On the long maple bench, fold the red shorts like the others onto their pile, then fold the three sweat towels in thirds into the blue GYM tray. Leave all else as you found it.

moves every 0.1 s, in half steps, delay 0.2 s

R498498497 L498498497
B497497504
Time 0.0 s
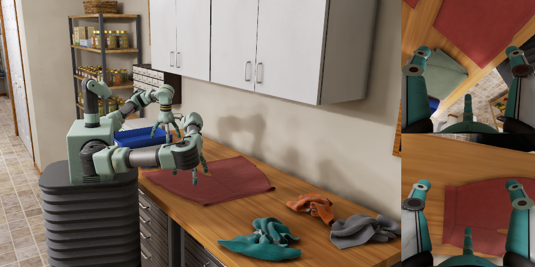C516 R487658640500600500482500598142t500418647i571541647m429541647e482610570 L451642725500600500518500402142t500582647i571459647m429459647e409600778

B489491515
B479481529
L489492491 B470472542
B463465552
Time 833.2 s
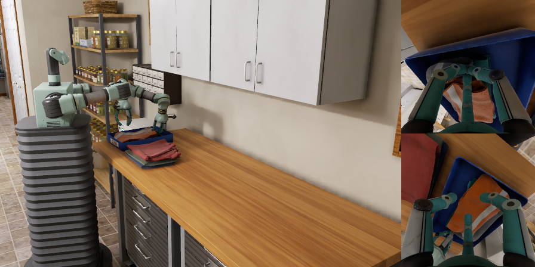C516 R377650833508599489445514583050t500467647i529517646m471517646e384587770 L426675873484596523574527439003t500508645i509494646m492493645e366601868

L501496487497504500500
L500494486
L500494486499504498500
L500494486499504498500
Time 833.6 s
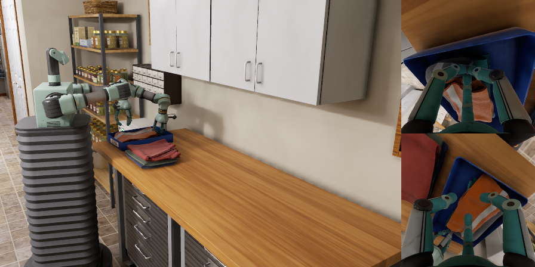C516 R377650833508599489445514583050t500467647i529517646m471517646e384587770 L426675872484596522573526437003t500508645i509494646m492493645e367601867

L501494484499504498500
L501494484499504498500
L502496486
L501496487499504498500
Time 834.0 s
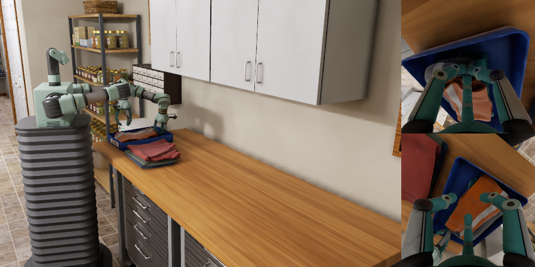C516 R377650833508599489445514583050t500467647i529517646m471517646e384587770 L427675869486597522572525435003t500508645i509494646m492493645e367600867

L499496488
L498494490
L497496492500502500500
hold
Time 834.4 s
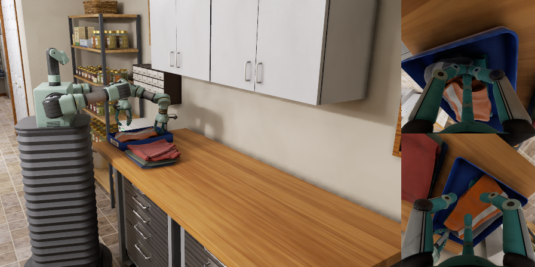C516 R377650833508599489445514583050t500467647i529517646m471517646e384587770 L428675868487597521571524434003t500508645i509494646m492493645e367600866

hold
L496496498
hold
hold
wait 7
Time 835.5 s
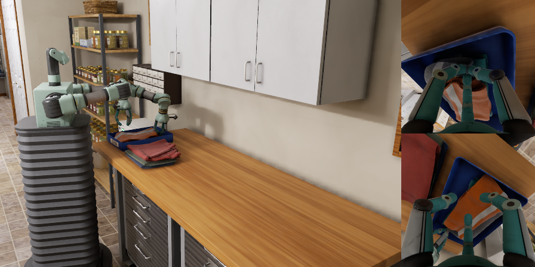C516 R377650833508599489445514583050t500467647i529517646m471517646e384587770 L428674867487597521570524433003t500508645i509494646m492493645e368600866

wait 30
L496498498
L496502498
L496504501502500499500
L496506501
L494504502
L494504499
hold
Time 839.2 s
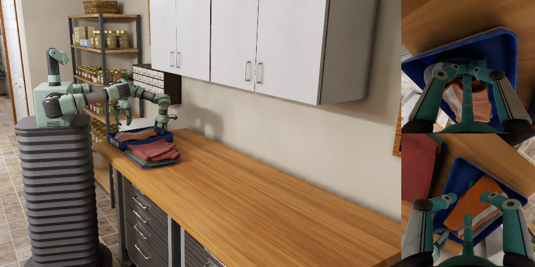C516 R377650833508599489445514583050t500467647i529517646m471517646e384587770 L428675867487597522570525433003t500508645i509494646m492493645e368601866

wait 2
L496496498
Lt500482489
Lt500487492i480512485m516512488
Lt500501497i495504494m503504496
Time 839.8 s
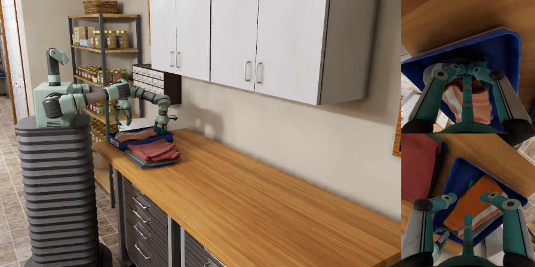C516 R377650833508599489445514583050t500467647i529517646m471517646e384587770 L428677868487597522570525433003t500508645i509494646m492493645e368602866

Lt500512501i508496499m491497501
Lt500514501i511494500m488495502
Lt500514503i512493502m486493504
Lt500507501i507496502m492496502
Lt500501501m497499501
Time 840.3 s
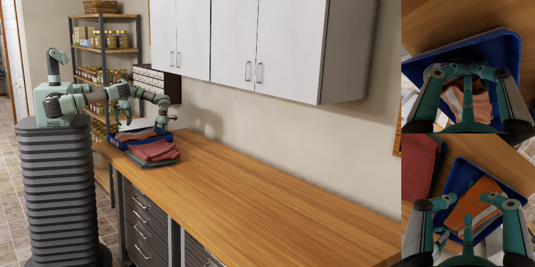C516 R377650833508599489445514583050t500467647i529517646m471517646e384587770 L428677868487597522570525433016t500517645i513492645m487492645e368602866

Lt500499500
Li499500500m501500500
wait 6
L498490497
L499480496
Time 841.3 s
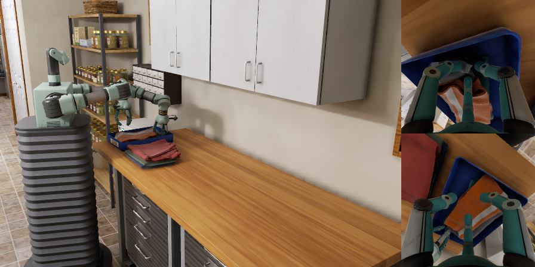C516 R377650833508599489445514583050t500467647i529517646m471517646e384587770 L428677868487597522570525433029t500523647i520488647m481488647e368602866

L498466494e503494493
L497458495
L492454499
L488452501
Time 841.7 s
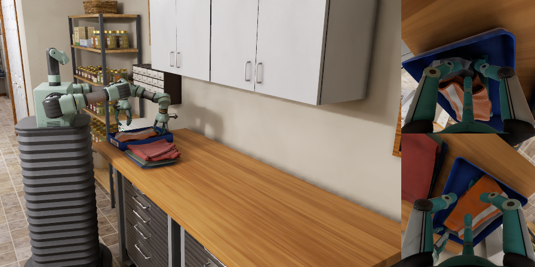C516 R377650833508599489445514583050t500467647i529517646m471517646e384587770 L429673868487597522570524433029t500523647i520488647m481488647e368600866

L485454503
L482458503499500498500
L480462507495502496500
L479466508491504494500
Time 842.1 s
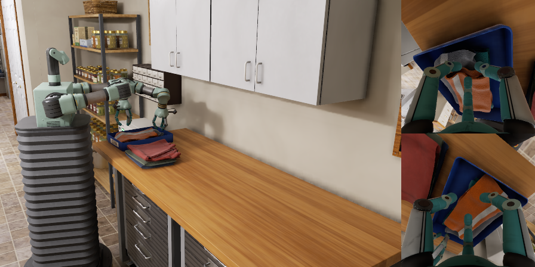C516 R377650833508599489445514583050t500467647i529517646m471517646e384587770 L427665868487597522570524433029t500523647i520488647m481488647e366595868

L478470513487504492500
L476472514487504492500
L475472517487504492500
L472472519487506492500
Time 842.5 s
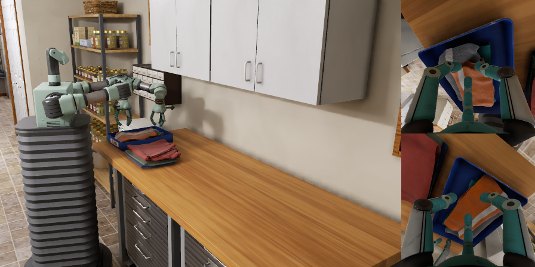C516 R377650833508599489445514583050t500467647i529517646m471517646e384587770 L424659870492598516570517430029t500523647i520488647m481488647e361590877

L470474521485506493500
L468476525484506491500
L468476527486506490500
L466478531487506492500
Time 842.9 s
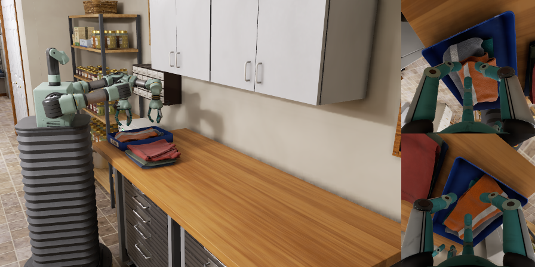C516 R377650833508599489445514583050t500467647i529517646m471517646e385587770 L419655874497600508568507427029t500523647i520488647m481488647e353588887

L464482532487504492500
L462484534487504492500
L462488536487506492500
L462488536487506492500
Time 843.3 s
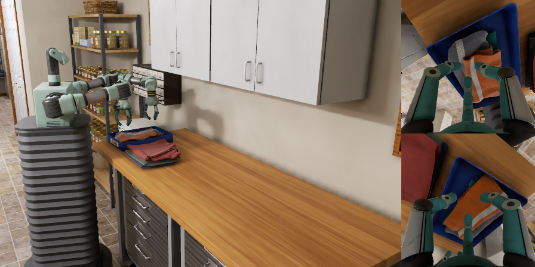C516 R377650833508599489445514583050t500467647i529517646m471517646e385587770 L414652880503600500565498424029t500523647i520488647m481488647e344588897

L466492531488504494500
L473494524492502496500
L484496511496502498500
L492498503
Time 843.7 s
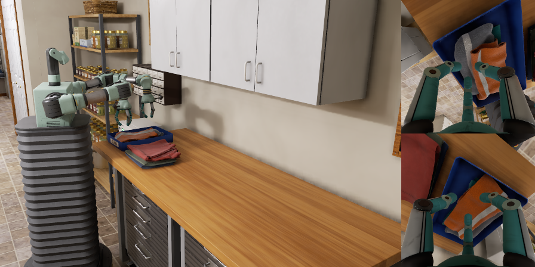C516 R377650833508599489445514583050t500467647i529517646m471517646e385587770 L407650887509599490562487423029t500523647i520488647m481488647e333589905

hold
L498498497500500500500
hold
Rt500495500i504502500m496502500 L496496498t500504500i504498500m496498500
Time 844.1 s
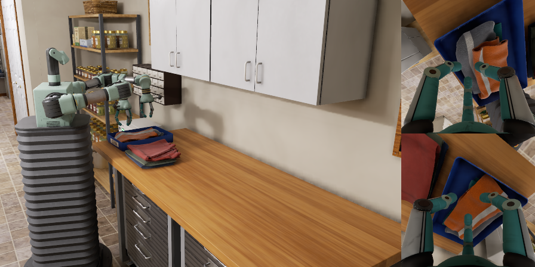C516 R377650833508599489445514583050t500467647i529517646m471517646e385587770 L406650888509599489562486423029t500523647i520488647m481488647e330590907

R496492491t500487500i511506500m489506500 L488490496t500512500i511494500m489494500
R496488481503502500500t500479500i518510500m482510500 L476484497501502502500t500520500i518490500m482490500
R496482466505504504500t500475500i522513500m477513500 L463476499505504504500t500525500i522487500m478487500
R496478456508504504500t500474500i524514500m475514500 L453470499506504505500t500527500i524486500m476486500
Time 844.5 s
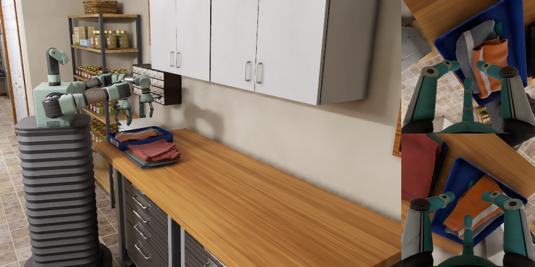C516 R377649832508599489445514583064t500459647i534520646m466520647e385587770 L405649888509599489562486423042t500530647i525485647m475485647e330590907

R495474450506504505500t500473500i525514500m475514500 L450468498506504505500t500527500i525486500m475486500
R495474450505506504500i520511499m481511499 L447468498506504505500t500525500i525486500m475486500
R496476452505506504500i512507499 L447470498506506505500t500523499i522488499m478488499
R496478452507506503500t500494500 L447472501506506505500i514492499m486492499
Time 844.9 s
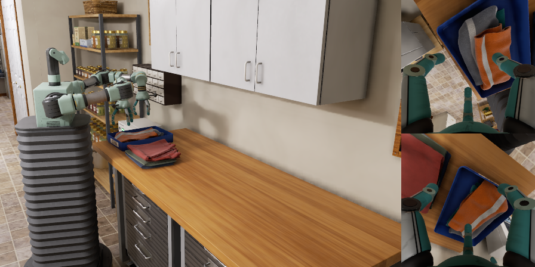C516 R376646824505600493447509584130t500427647i563536647m437536647e389586761 L396645889506600492560490421107t500562647i553469648m447469648e325587910

R495480450507504503500t500495499 L448474499505506504500m493496499
R493482449505504504500t500498499 L449476497506504505500t500503500
R493482449506504505500 L449480494506504505500
R494484446506506505500t500501500 L448482492506504505500
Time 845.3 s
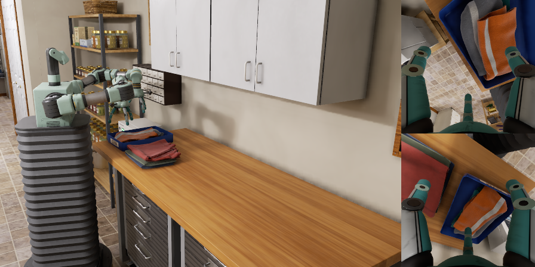C516 R376642817503600496450505586142t500418647i571541646m430541646e393585751 L388640889503600496557495418142t500581646i571459647m430459647e318584912

R494488446505506504500 L448486492505506504500
R494490446501506502500 L449486494
R493490449500506500500 L451488493500506500500
R493488449500508500500 L448488492
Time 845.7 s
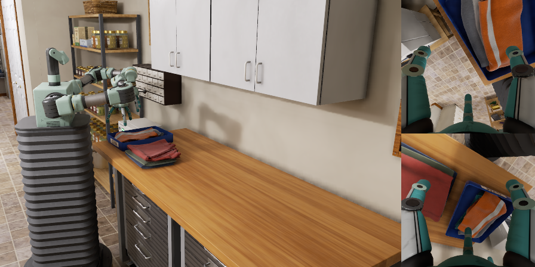C516 R375640806500600501453499588142t500418646i571541646m430541646e396586740 L377637888500600500555500416142t500582647i571459647m429459646e312582914

R492490447500508500500 L450490491500506500500
R493490444498508501500 L450490491
R493492444498508501500 L450490491501506502500
R493490444500508500500 L450490491
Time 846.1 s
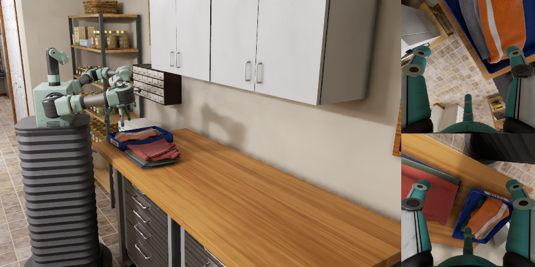C516 R374638797500600501458500591142t500418646i571541646m430541646e397586732 L368636887501600500552499414142t500582647i571459647m429459646e305583916

R490492444500508500500 L453490492498506501500
R492492442500508500500 L451490493498506501500
R492492442500508500500 L450492491500506500500
R492492442500506500500 L450492491500504500500
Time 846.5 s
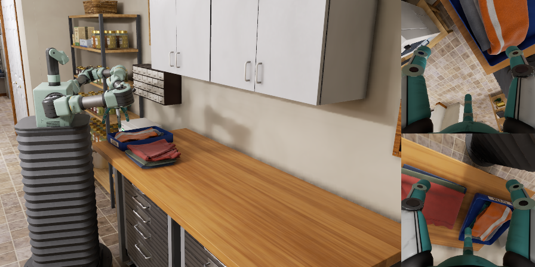C516 R373637786500600500463500593142t500418646i571541646m430541646e397586722 L359634886500600500549500413142t500582647i571459647m429459646e298584918

R492492442500506500500 L452492490500504500500
R490494441498508501500 L453492492500506500500
R490494441498508501500 L453494492
R490494441500508500500 L452494490501504502500
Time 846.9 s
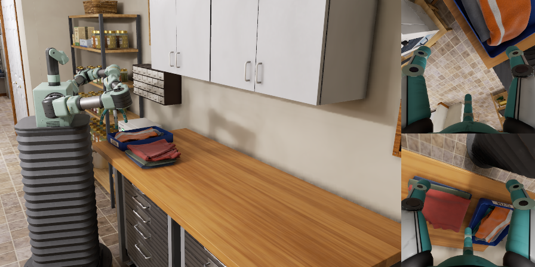C516 R372636776500600501467499594142t500418646i571541646m430541646e397586712 L350633885500600499546499411142t500582647i571459647m429459646e291586919

R490494441500508500500 L452494490501504502500
R491496438500508500500 L452494490500506500500
R491496438500508500500 L453496489500506500500
R490496441500506500500 L454496490500506500500
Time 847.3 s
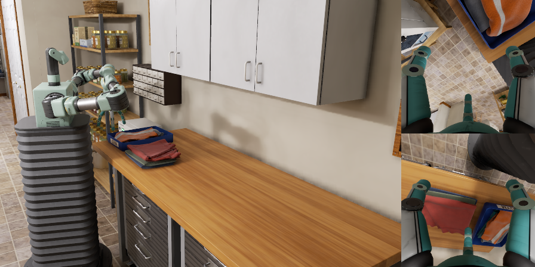C516 R371635767500600501471499596142t500418646i571541646m430541646e395587701 L342633883500600500544500410142t500582647i571459647m429459646e284589920

R492498450499506498500 L462496490
R493498461 L471496493
R496498476 L482498495
hold
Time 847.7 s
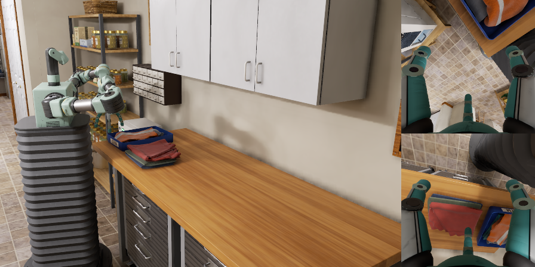C516 R369635755500600500476500597142t500418646i571541646m430541646e391587690 L334632882500600500540500408142t500582647i571459647m429459646e278592920

hold
hold
L499496498500502500500
hold
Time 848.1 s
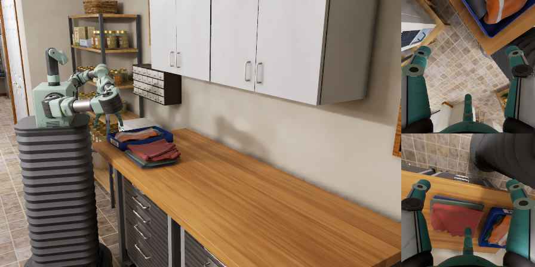C516 R369635753500600500476500597142t500418646i571541646m430541646e390587687 L332633882500600500540500409142t500582647i571459647m429459646e277593920

L498496497
hold
hold
hold
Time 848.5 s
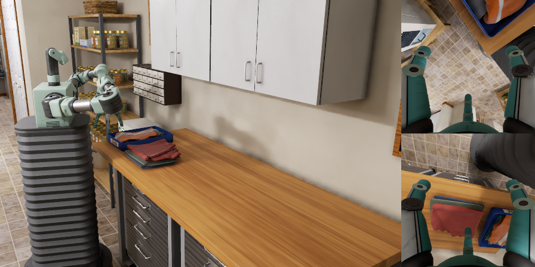C516 R369635753500600500476500597142t500418646i571541646m430541646e390587687 L332632882500600500540500408142t500582647i571459647m429459646e277593920

hold
hold
hold
hold
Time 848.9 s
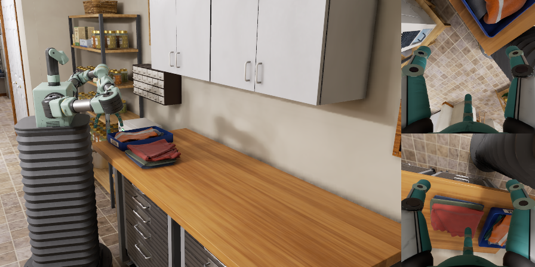C516 R369635753500600500476500597142t500418646i571541646m430541646e390587687 L332632882500600500540500408142t500582647i571459647m429459646e277593920

hold
hold
hold
hold
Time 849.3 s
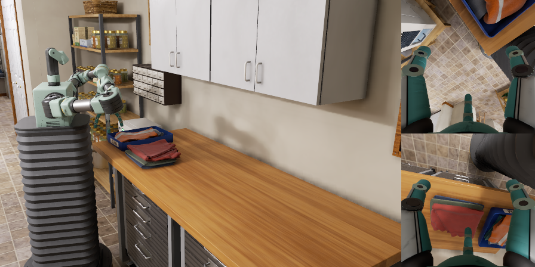C516 R369635753500600500476500597142t500418646i571541646m430541646e390587687 L332632882500600500540500408142t500582647i571459647m429459646e277593920

done
